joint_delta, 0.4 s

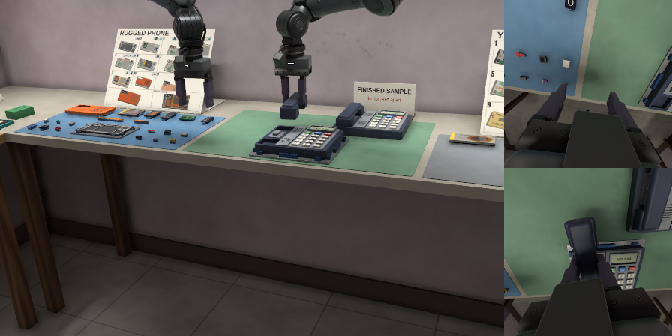R joints 42 0 -68 67 -83 -52 137, 387 47 104, 0 0 -100, 12 -99 0, 35. L joints 45 65 -91 117 -58 -34 133, 269 301 113, 0 0 -100, 1 -100 0, 78. Torso joints 575. Base. Camera -986 -480 494, 83 41 -38, 42 -91 -6

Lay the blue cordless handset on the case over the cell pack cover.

R489510356600526525702496 L500500500501499500501500 B500500500
